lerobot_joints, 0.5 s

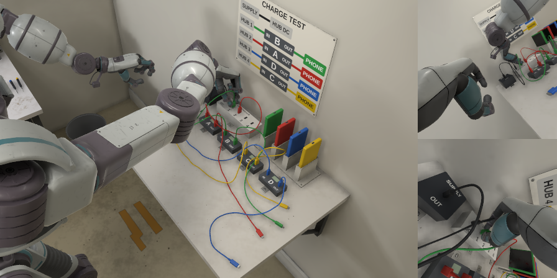R joints 80 -16 -86 34 25 -80 49, 842 170 878, -5 -51 -86, 100 0 -6, 0, tips 24 45 153, 26 75 156, 9 56 78. L joints 104 83 -133 111 -64 -27 145, 612 438 932, 56 -15 -82, -79 22 -58, 13, tips 24 -34 133, 26 -81 135, 9 -55 93. Torso joints 543. Base. Camera 73 -696 1882, 41 55 -73, 80 -60 0
{"right_j1.pos": 80.4, "right_j2.pos": -15.5, "right_j3.pos": -85.7, "right_j4.pos": 34.5, "right_j5.pos": 24.5, "right_j6.pos": -79.9, "right_j7.pos": 49.1, "right_grip.pos": 0, "right_thumb_x.pos": 23.8, "right_thumb_y.pos": 44.5, "right_thumb_z.pos": 153.1, "right_index_x.pos": 25.5, "right_index_y.pos": 74.6, "right_index_z.pos": 155.7, "right_middle_x.pos": 8.9, "right_middle_y.pos": 56.2, "right_middle_z.pos": 78.3, "left_j1.pos": 103.6, "left_j2.pos": 83.0, "left_j3.pos": -133.4, "left_j4.pos": 111.4, "left_j5.pos": -64.4, "left_j6.pos": -27.0, "left_j7.pos": 145.4, "left_grip.pos": 11, "left_thumb_x.pos": 24.3, "left_thumb_y.pos": -34.2, "left_thumb_z.pos": 133.5, "left_index_x.pos": 25.8, "left_index_y.pos": -81.4, "left_index_z.pos": 135.2, "left_middle_x.pos": 8.9, "left_middle_y.pos": -54.7, "left_middle_z.pos": 92.9, "t1.pos": 543.2, "forward.pos": 0.0, "left.pos": 0.0, "turn_left.pos": 0.0}

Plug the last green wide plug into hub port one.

{"right_j1.pos": 80.0, "right_j2.pos": -15.8, "right_j3.pos": -85.8, "right_j4.pos": 33.7, "right_j5.pos": 24.5, "right_j6.pos": -79.4, "right_j7.pos": 49.0, "right_grip.pos": 0, "right_thumb_x.pos": 29.1, "right_thumb_y.pos": 65.7, "right_thumb_z.pos": 145.9, "right_index_x.pos": 27.8, "right_index_y.pos": 53.1, "right_index_z.pos": 148.0, "right_middle_x.pos": 8.9, "right_middle_y.pos": 55.4, "right_middle_z.pos": 78.9, "left_j1.pos": 103.7, "left_j2.pos": 83.0, "left_j3.pos": -133.2, "left_j4.pos": 111.4, "left_j5.pos": -64.4, "left_j6.pos": -26.9, "left_j7.pos": 145.4, "left_grip.pos": 11, "left_thumb_x.pos": 23.8, "left_thumb_y.pos": -34.2, "left_thumb_z.pos": 132.9, "left_index_x.pos": 25.8, "left_index_y.pos": -81.4, "left_index_z.pos": 135.1, "left_middle_x.pos": 8.9, "left_middle_y.pos": -54.7, "left_middle_z.pos": 92.5, "t1.pos": 542.3, "forward.pos": 0.0, "left.pos": 0.1, "turn_left.pos": 0.0}
